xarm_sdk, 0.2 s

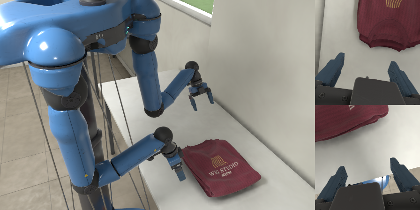R 308 97 193, 24 23 -94, 68 -73 -1, 93. L 279 545 253, 43 -10 -90, -66 -71 -24, 94. Base. Camera 546 -629 1050, -35 75 -56, 90 44 2
right.set_servo_cartesian([308.1, 96.5, 193.5, -179.7, -19.5, 43.1])
right.set_gripper_position(838)
left.set_servo_cartesian([278.5, 544.7, 252.8, -164.8, -21.8, -48.9])
left.set_gripper_position(850)
base.move(0.0, 0.0, 0.0)

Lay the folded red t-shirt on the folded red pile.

right.set_servo_cartesian([304.2, 98.5, 193.2, -180.0, -19.8, 45.7])
left.set_servo_cartesian([274.5, 549.8, 253.4, -164.8, -22.7, -48.1])
base.move(0.2, -0.1, 0.0)
